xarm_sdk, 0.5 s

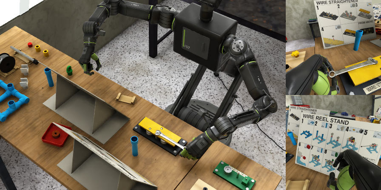R 555 -282 146, 2 52 -86, 100 -1 1, 8, tips 18 31 107, 18 63 108, 7 44 74, -10 40 66, -22 39 59. L 601 283 34, 5 -53 -84, -100 -2 -5, 8, tips 17 -29 106, 18 -61 108, 6 -43 74, -10 -40 66, -21 -39 59. Base. Camera 1493 802 1497, -52 -44 -73, -63 78 -2
right.set_servo_cartesian([554.7, -281.8, 146.3, 179.0, -31.2, 90.2])
right.set_gripper_position(67)
right.move_thumb(18.0, 30.8, 106.6)
right.move_index(17.7, 62.6, 107.8)
right.move_middle(6.7, 44.0, 73.8)
right.move_ring(-9.8, 40.2, 65.6)
right.move_little(-21.5, 39.4, 59.4)
left.set_servo_cartesian([600.8, 283.3, 34.4, -176.6, -32.3, -90.6])
left.set_gripper_position(69)
left.move_thumb(17.1, -29.5, 106.3)
left.move_index(17.9, -61.4, 108.1)
left.move_middle(6.0, -43.3, 74.0)
left.move_ring(-10.0, -40.0, 65.8)
left.move_little(-21.1, -39.4, 59.5)
base.move(0.0, 0.0, 0.0)

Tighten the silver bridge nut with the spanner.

right.set_servo_cartesian([554.6, -281.7, 146.3, 179.0, -31.3, 90.2])
right.set_gripper_position(66)
right.move_thumb(17.5, 31.5, 106.1)
right.move_index(18.3, 62.0, 107.9)
right.move_middle(6.7, 44.0, 73.9)
right.move_little(-21.2, 38.7, 58.6)
left.set_servo_cartesian([601.6, 283.0, 34.1, -176.6, -32.3, -90.7])
left.set_gripper_position(0)
left.move_thumb(19.0, -42.4, 100.5)
left.move_index(20.5, -48.7, 101.2)
left.move_middle(6.1, -43.3, 71.1)
left.move_ring(-10.0, -40.0, 62.8)
left.move_little(-21.1, -39.4, 56.5)
